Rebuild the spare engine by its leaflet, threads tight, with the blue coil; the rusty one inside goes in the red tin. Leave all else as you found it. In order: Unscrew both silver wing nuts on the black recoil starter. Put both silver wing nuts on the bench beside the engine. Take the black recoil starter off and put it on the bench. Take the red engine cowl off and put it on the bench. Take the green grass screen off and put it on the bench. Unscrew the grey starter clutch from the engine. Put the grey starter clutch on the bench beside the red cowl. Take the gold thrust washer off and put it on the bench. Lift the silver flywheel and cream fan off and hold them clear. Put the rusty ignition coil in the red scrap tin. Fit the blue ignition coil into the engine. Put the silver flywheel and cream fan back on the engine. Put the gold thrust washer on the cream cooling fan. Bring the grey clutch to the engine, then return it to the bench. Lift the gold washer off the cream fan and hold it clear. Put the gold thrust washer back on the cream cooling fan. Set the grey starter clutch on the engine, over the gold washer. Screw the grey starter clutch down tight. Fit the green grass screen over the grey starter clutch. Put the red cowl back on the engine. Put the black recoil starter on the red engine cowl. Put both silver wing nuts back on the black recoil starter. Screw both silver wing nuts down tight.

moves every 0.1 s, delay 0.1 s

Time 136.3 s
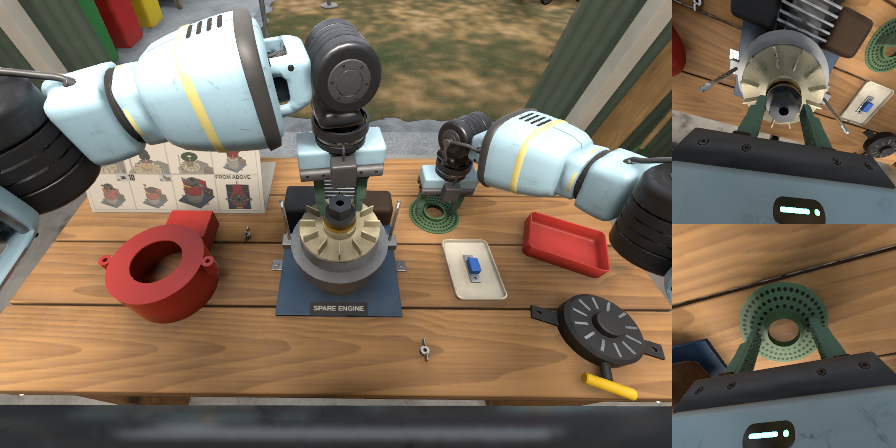C552 R558633364500600500600500498068e589558296 L501590327501600499599499487047e427539302 E500552

L500500500500557500500
L500500500501557500500e500500500
L500500500501557500500
L499500500500557500500
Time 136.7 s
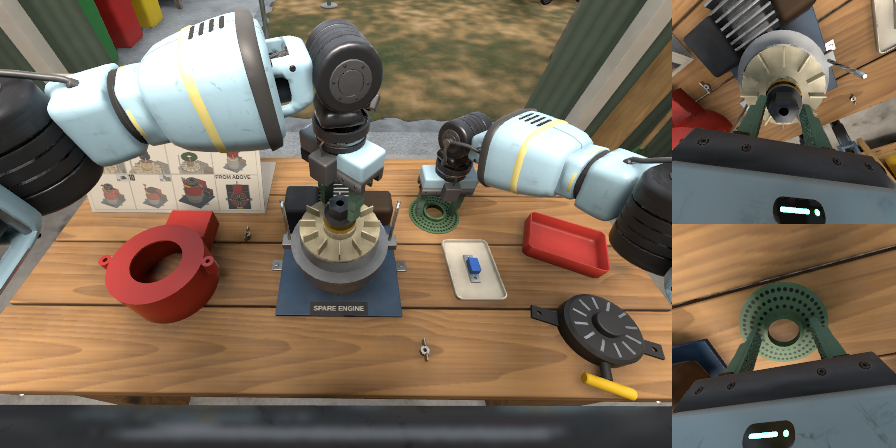C552 R558633364500600500600500498068e589558296 L501589327500600500555500417047e428539302 E500552

L500500500500557500500e500499500
L500500500500557500500
L500500500500557500500
L500500500500557500500e501499500
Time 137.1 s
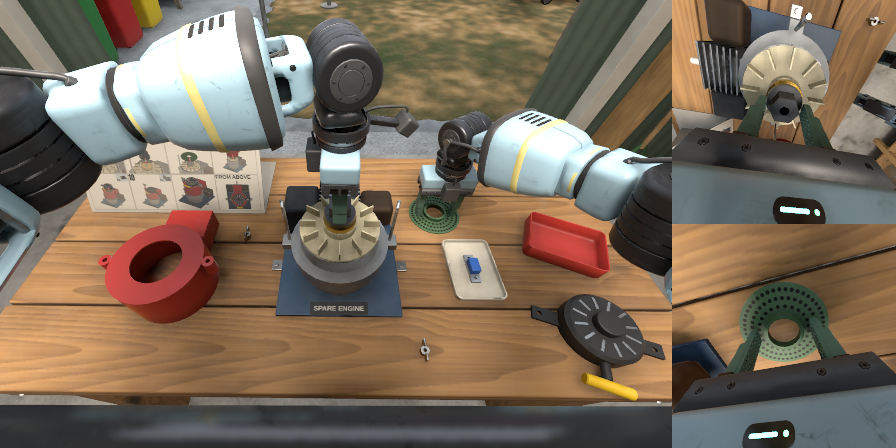C552 R558633364500600500600500498068e589558296 L501589327499600500473500404047e428540302 E500552

L500500500501557500500
L500500500501557499500
L500501500500557500500e500500500
L500500500500557500500
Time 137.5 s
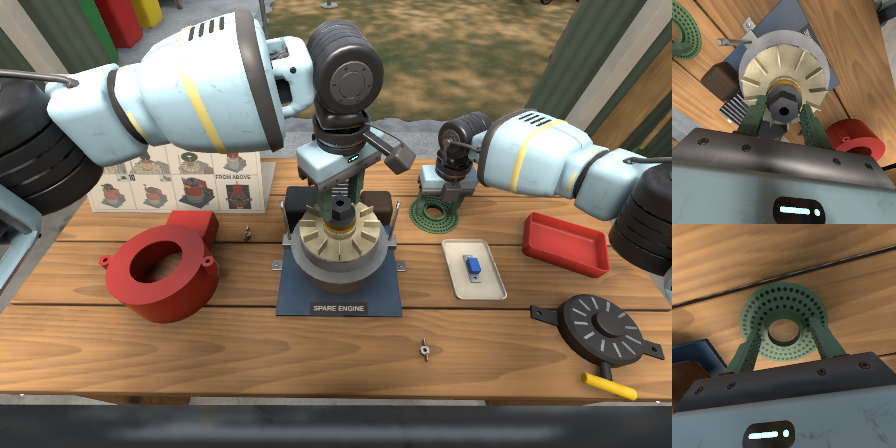C552 R558633364500600500600500498068e589558296 L501590327500600500410500457047e428540302 E500552

L500499500500557500500
L500500500500557500500e499499500
L500500500500557500500
L500500500500556500500
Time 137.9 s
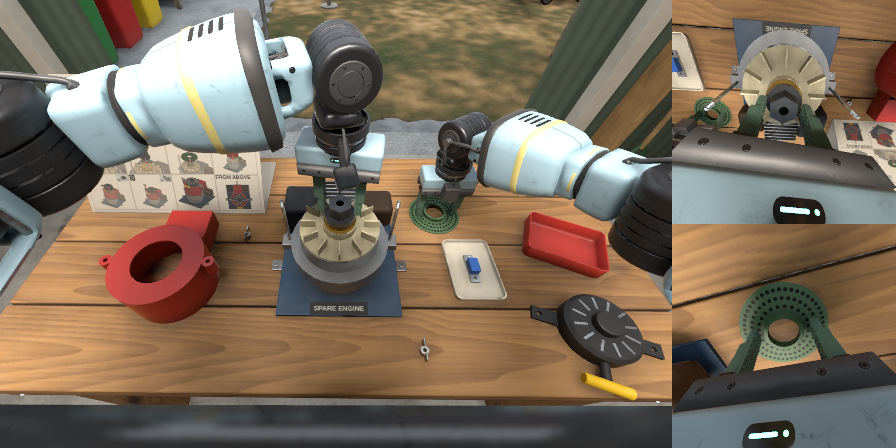C552 R558633364500600500600500498068e589558296 L501589327500600500408500540047e428540302 E500552

L500500500500548499500e500499500
L500500500500538499475
L500500500500522500500
hold
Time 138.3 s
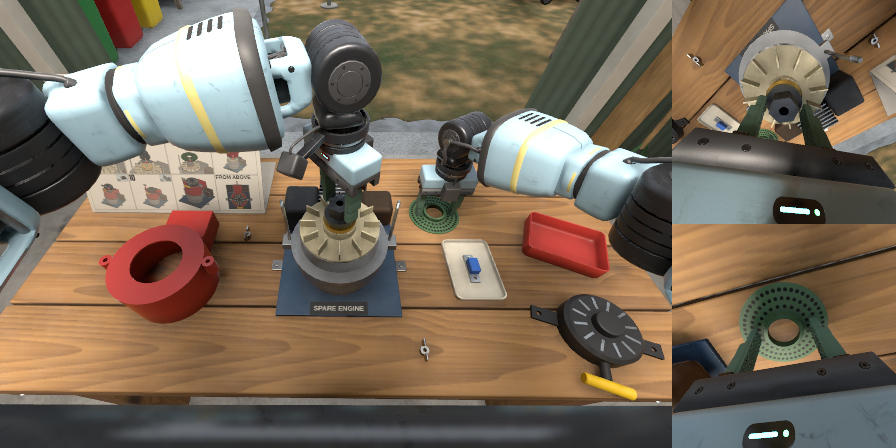C552 R558633364500600500600500498068e589558296 L501590327500600500448500585042e427540302 E500552

hold
hold
hold
L500500500500485500500
L500500500500469500500
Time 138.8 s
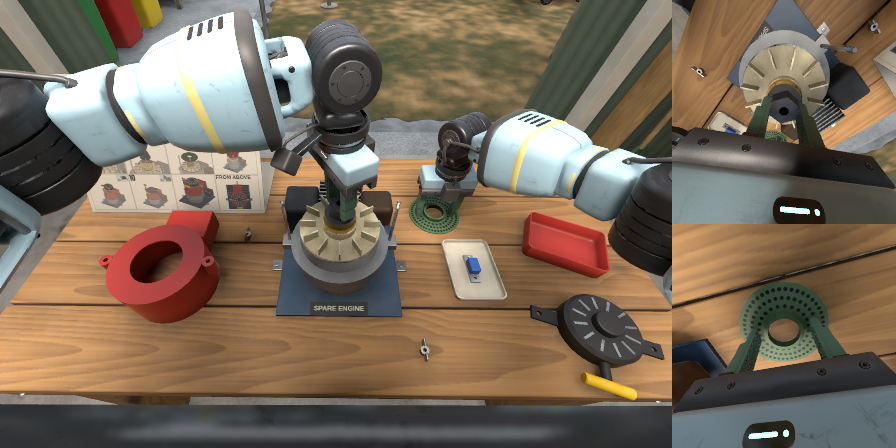C552 R558633364500600500600500498068e589558296 L501590327500600500451500587034e427540302 E500552

L500500501500457500500
L500500501500449500500e500498500
L500500501500445500500
L500500500500444500500
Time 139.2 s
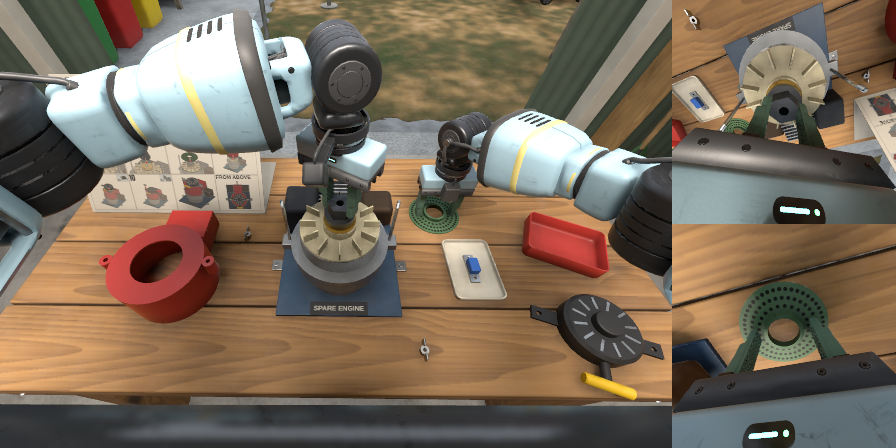C552 R558633364500600500600500498068e589558296 L501590327500600500412500547034e427540302 E500552

L500500500500443500500e501499500
L500500500499443500500
L500500500499444500500
L500500500499444500500e500498500
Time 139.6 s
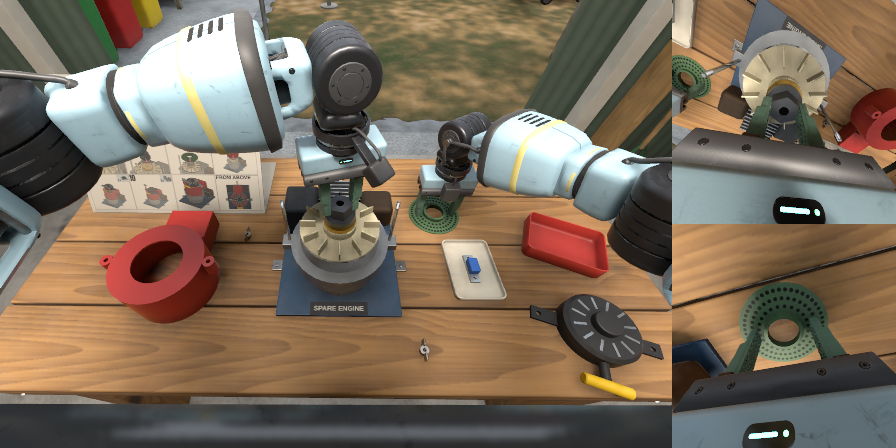C552 R558634364500600500600500498068e588558296 L501590327500600501410500455034e428540302 E500552

L500500500499444500500
L500500500499444500500
L500500500499444500500
L500500500499444500500e500499500
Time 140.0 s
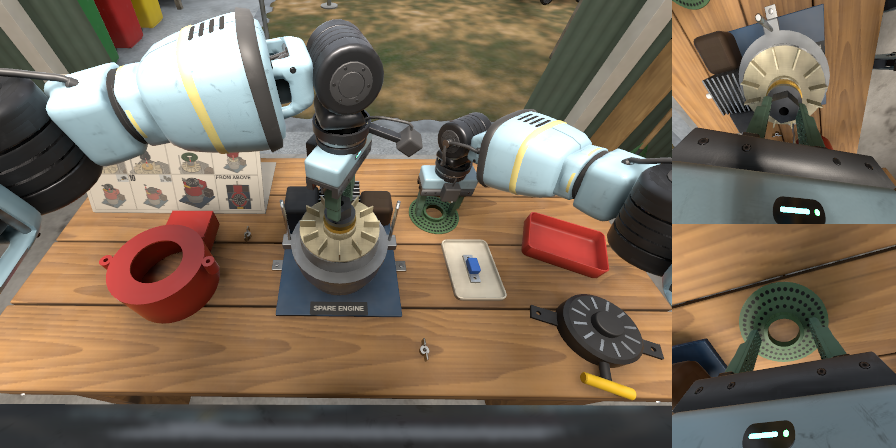C552 R558634364500600500600500498068e588558296 L501590327499600501473501404034e428540302 E500552

L500500500499444500500
L500500500499443500500
L500500500499443499500e499499500
L500500500499444499500
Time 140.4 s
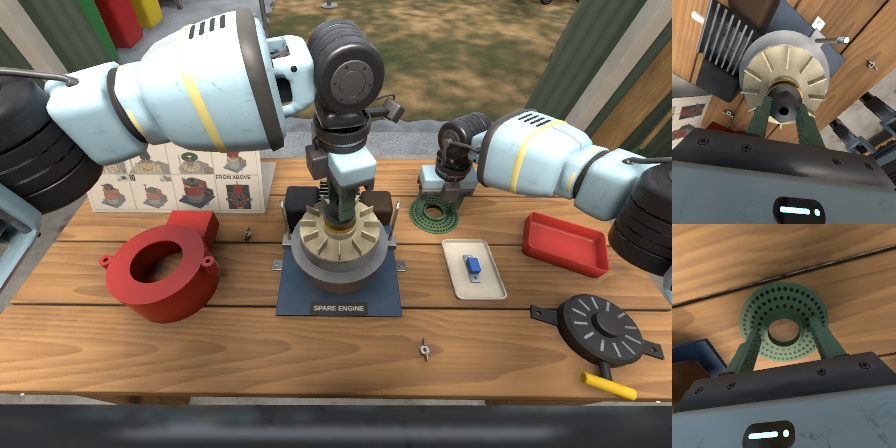C552 R558633364500600500600500498068e589558296 L501589327499600500554501416034e428539302 E500552

L500500500499444499500
L500500500499444499500
L500500500499444499500e499499500
L500500500499446499500
